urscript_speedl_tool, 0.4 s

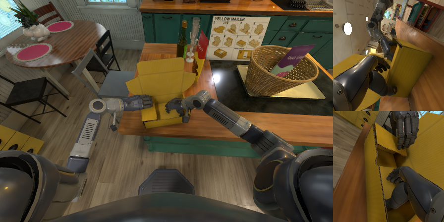R 45 609 377, 1 100 9, -89 -3 45, 59, tips 9 6 124, 21 80 125, 4 80 125, -13 83 122, -27 85 109. L -119 546 392, 37 72 59, -92 38 11, 59, tips 15 -8 125, 21 -82 125, 4 -82 126, -12 -83 121, -27 -86 109. Base. Head 0 57. Camera 626, 0 84 54, 100 0 0

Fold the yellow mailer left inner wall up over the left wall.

speedl(in_tool([0.000, 0.000, 0.000, 0.00, 0.00, 0.00]), a=5) # right
rq_move(136) # right
set_thumb([0.000, 0.000, 0.000]) # right
set_index([0.000, 0.000, 0.000]) # right
set_middle([0.000, 0.000, 0.000]) # right
set_ring([0.000, 0.000, 0.000]) # right
set_little([0.000, 0.000, 0.000]) # right
speedl(in_tool([0.032, 0.023, 0.039, -0.12, 0.11, -0.05]), a=5) # left
rq_move(98) # left
set_thumb([-0.001, 0.010, 0.000]) # left
set_index([0.000, -0.007, 0.001]) # left
set_middle([0.000, 0.019, 0.000]) # left
set_ring([0.000, 0.020, 0.000]) # left
set_little([0.001, 0.016, 0.000]) # left
set_base([0.000, 0.000, 0.000])
set_head([0.00, 0.00])
